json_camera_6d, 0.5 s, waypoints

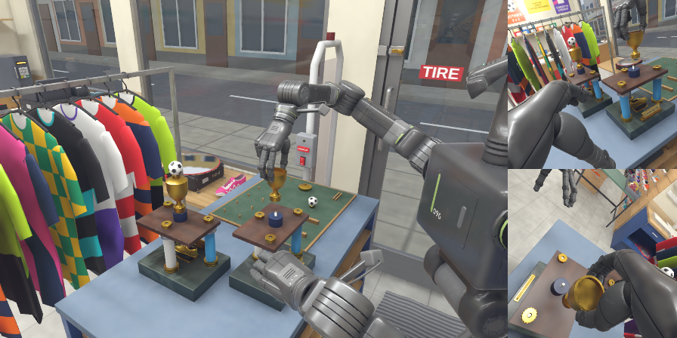R 58 10 923, 0 91 41, -59 33 -74, 51, tips 15 11 125, 24 77 125, 6 76 125, -10 42 56, -22 41 51. L 70 219 665, 8 53 85, 66 61 -44, 96, tips 15 12 123, 21 -106 124, 4 -106 125, -13 -107 122, -28 -104 102. Base. Camera 1606, 0 -91 -40
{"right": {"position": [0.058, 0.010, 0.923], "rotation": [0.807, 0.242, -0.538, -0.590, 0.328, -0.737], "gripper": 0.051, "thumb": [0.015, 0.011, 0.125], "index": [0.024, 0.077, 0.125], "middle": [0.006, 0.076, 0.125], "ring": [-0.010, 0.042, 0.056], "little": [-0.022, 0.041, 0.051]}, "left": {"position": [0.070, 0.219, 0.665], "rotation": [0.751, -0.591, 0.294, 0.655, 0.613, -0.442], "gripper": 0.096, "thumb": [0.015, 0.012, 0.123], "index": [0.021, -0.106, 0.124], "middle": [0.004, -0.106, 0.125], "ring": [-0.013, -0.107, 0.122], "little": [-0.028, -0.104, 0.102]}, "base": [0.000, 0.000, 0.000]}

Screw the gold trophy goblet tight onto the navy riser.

{"right": {"position": [0.059, 0.029, 0.890], "rotation": [0.837, 0.225, -0.499, -0.547, 0.342, -0.764], "gripper": 0.036, "thumb": [0.016, 0.033, 0.121], "index": [0.023, 0.067, 0.123], "middle": [0.006, 0.065, 0.122], "ring": [-0.010, 0.042, 0.056], "little": [-0.021, 0.041, 0.052]}, "left": {"position": [0.070, 0.219, 0.664], "rotation": [0.751, -0.591, 0.295, 0.655, 0.613, -0.442], "gripper": 0.096, "thumb": [0.015, 0.012, 0.123], "index": [0.021, -0.106, 0.124], "middle": [0.004, -0.106, 0.125], "ring": [-0.013, -0.107, 0.122], "little": [-0.028, -0.104, 0.102]}, "base": [0.000, 0.000, 0.000]}
